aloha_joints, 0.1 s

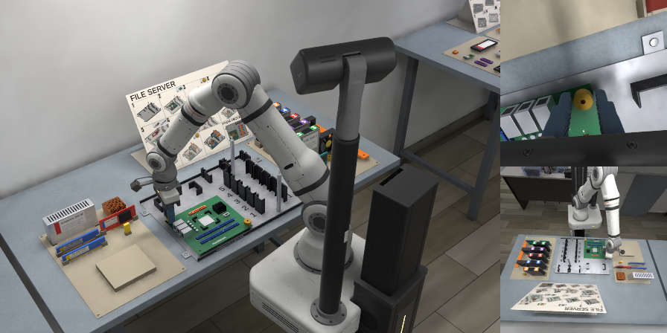R joints -21 33 112 0 35 -51, 522 177 33, 0 0 -100, 95 -32 0, 28. Torso joints 508. Base. Camera -610 945 1208, 57 -57 -59, -71 -70 -1
[-0.365, 0.583, 1.949, 0.001, 0.608, -0.882, 0.25, 0.508, 0.000, 0.000, 0.000]

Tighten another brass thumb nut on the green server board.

[-0.365, 0.582, 1.949, 0.001, 0.609, -0.802, 0.25, 0.508, 0.000, 0.000, 0.000]
